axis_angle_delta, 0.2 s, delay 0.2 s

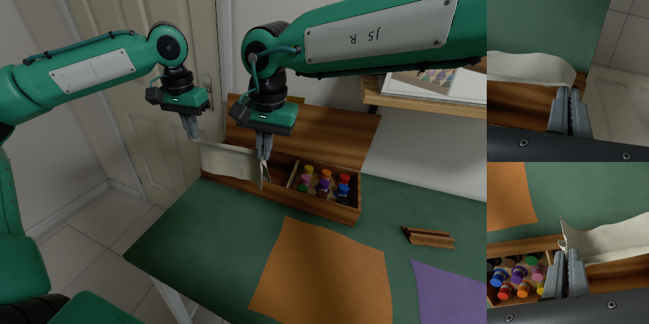R 497 132 215, 11 2 -99, 1 100 2, 4. L 512 330 215, 11 -3 -99, 3 100 -3, 2. Base. Head 22 36. Camera 136 35 462, 75 30 -59, 38 -93 0

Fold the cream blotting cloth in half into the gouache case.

right position: 0.3 -0.6 -0.1; rotation: -0.23 -0.04 0.97 15.1; gripper: 0.1
left position: 0.1 0.5 -0.1; rotation: -0.04 0.01 1.00 15.3; gripper: 0.0
base: 0.0 0.0 0.0
